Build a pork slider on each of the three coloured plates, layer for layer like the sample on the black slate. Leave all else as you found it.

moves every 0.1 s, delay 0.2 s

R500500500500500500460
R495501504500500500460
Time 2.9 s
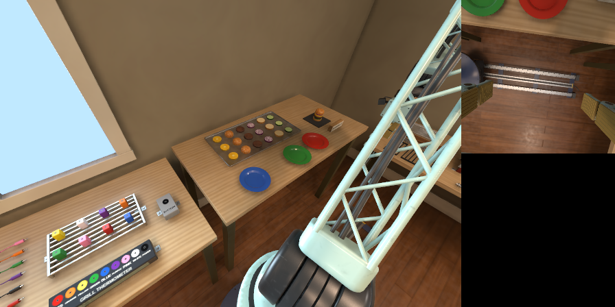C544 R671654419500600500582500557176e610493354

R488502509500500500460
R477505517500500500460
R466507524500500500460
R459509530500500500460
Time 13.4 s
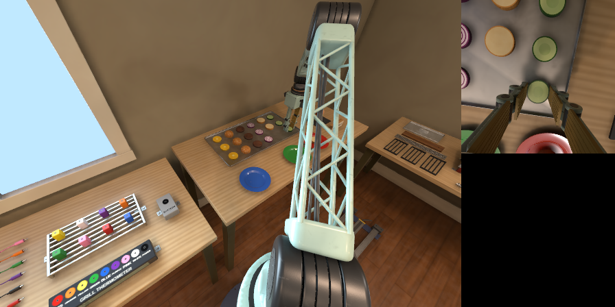C544 R593685502500600500582500557048e568530408

R534490472
R538498468
R537499468
R532498472
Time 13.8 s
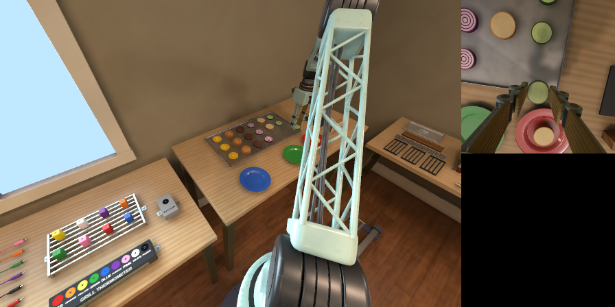C544 R605677492500600501582499557048e576522400

R527500477
R519499484
R512500490
R505501496
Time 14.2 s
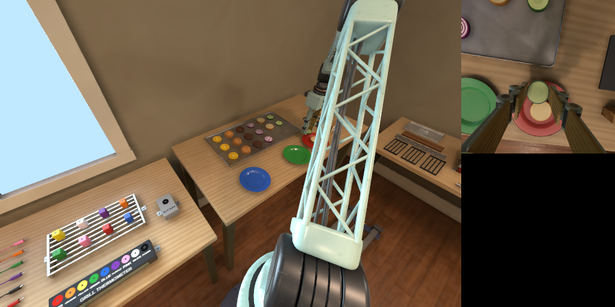C544 R617677481499600501582500557048e583518395

hold
hold
R499500500
R501500499
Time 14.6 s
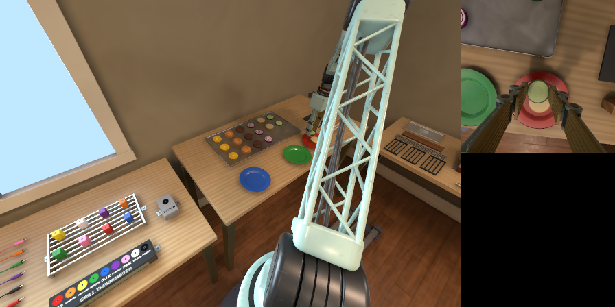C544 R620677479500600500582500557048e584518395

R507501494
R513503488
R518507484
R518511485
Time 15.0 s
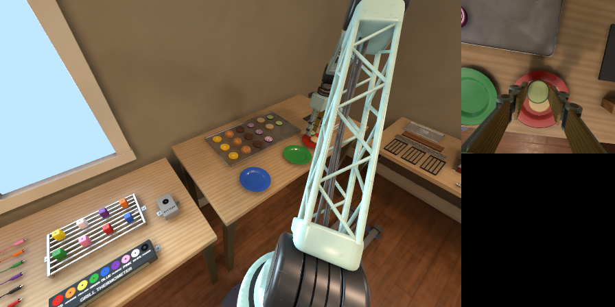C544 R621677478500600500582500557048e585518394

R513515490
R505515496500500500516
R501510499
R500504500
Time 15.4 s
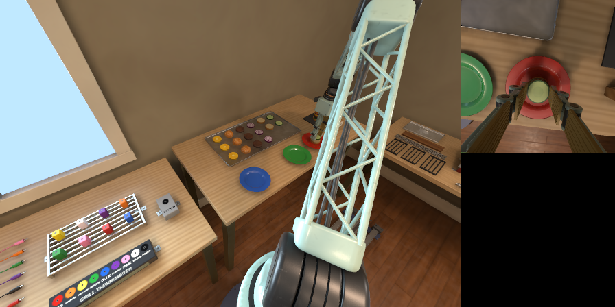C544 R627682473499600500582500557048e590520393

R500500500
hold
hold
hold
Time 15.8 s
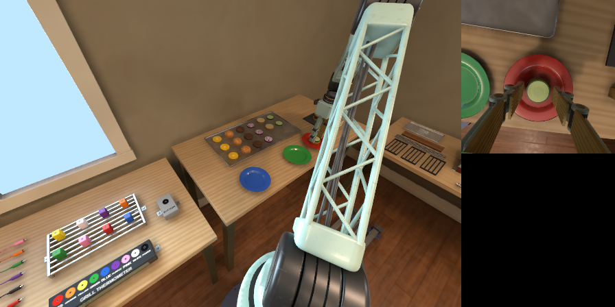C544 R627684473500600500582500557064e590520394

hold
R499492500
R495483500500500500508
R480478498
R464482496
R451490496
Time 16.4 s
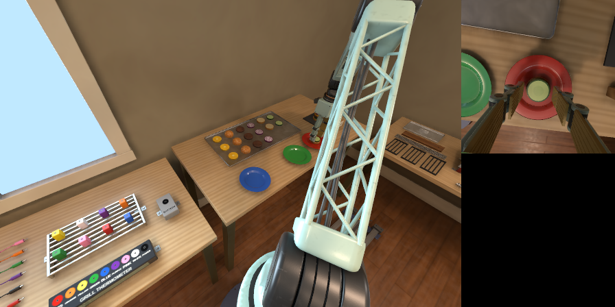C544 R626679473500600501582500557064e587516392

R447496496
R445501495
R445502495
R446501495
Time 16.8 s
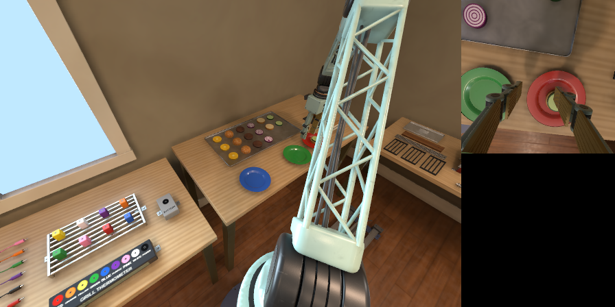C544 R606676471501600501582499557072e574508391

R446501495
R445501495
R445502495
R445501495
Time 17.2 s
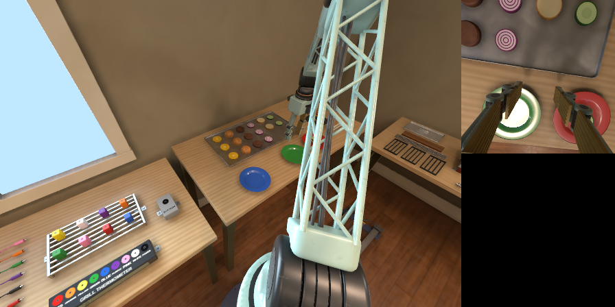C544 R583676469501600501582499557072e560504392

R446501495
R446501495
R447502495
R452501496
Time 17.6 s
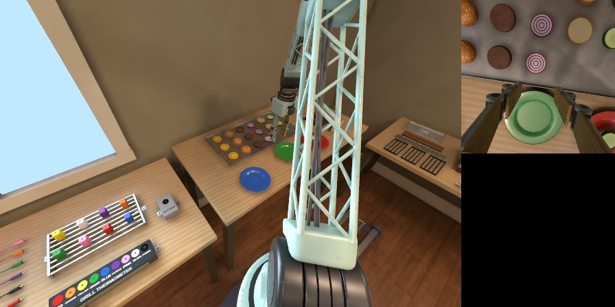C544 R560677467501600501582499557072e546501392

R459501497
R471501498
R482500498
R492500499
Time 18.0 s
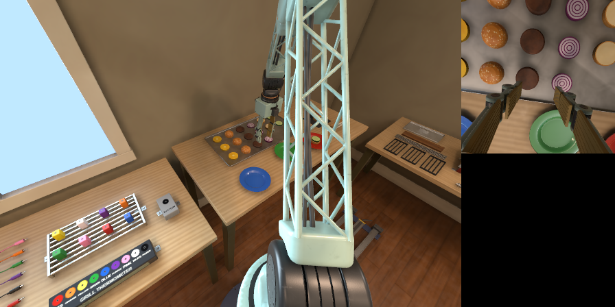C544 R541678466501600501582499557072e536500392

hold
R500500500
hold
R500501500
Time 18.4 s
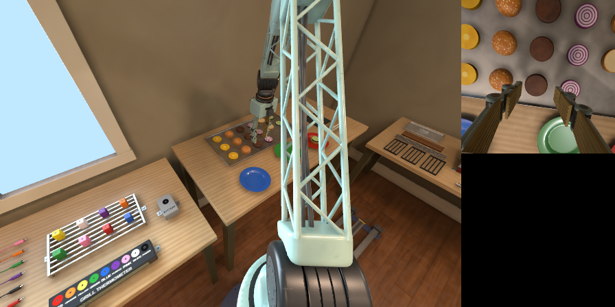C544 R538678465500600500582499557072e535500392

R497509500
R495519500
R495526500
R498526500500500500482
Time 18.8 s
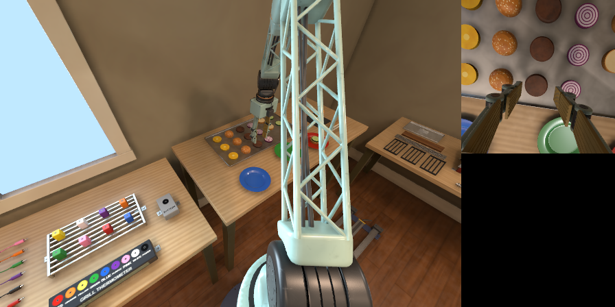C544 R537680465500600500582500557072e534502395

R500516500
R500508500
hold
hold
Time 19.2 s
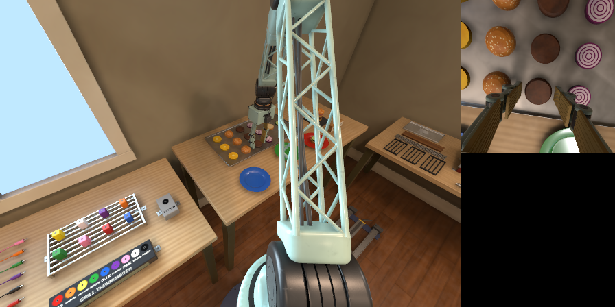C544 R537689465500600500582500557064e534507398

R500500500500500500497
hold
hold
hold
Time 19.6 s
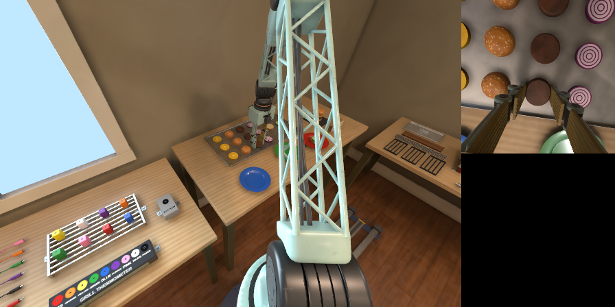C544 R537689465500600500582500557051e534507398

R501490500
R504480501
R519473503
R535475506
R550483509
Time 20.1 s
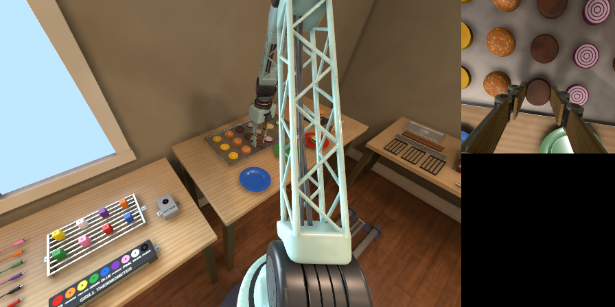C544 R538683466500600500582500557051e536503395

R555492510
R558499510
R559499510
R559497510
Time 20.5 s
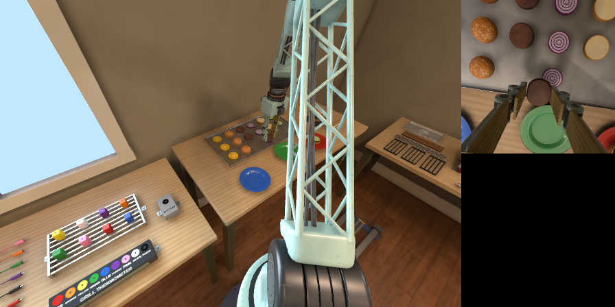C544 R558677469499600500582501557051e550503394

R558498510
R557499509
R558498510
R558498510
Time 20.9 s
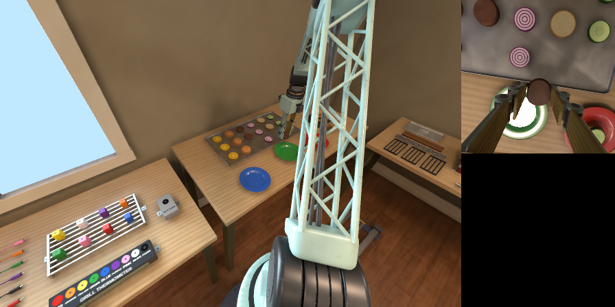C544 R582676473498600499582502557051e564508394

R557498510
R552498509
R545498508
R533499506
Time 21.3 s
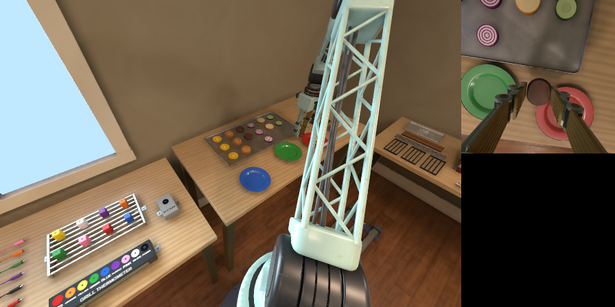C544 R606675477498600499582502557051e578514394

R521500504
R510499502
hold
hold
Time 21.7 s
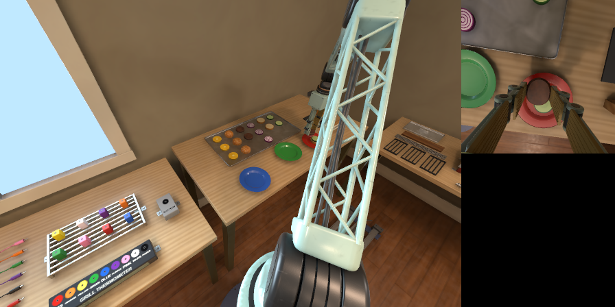C544 R619675479499600499582501557051e583517394

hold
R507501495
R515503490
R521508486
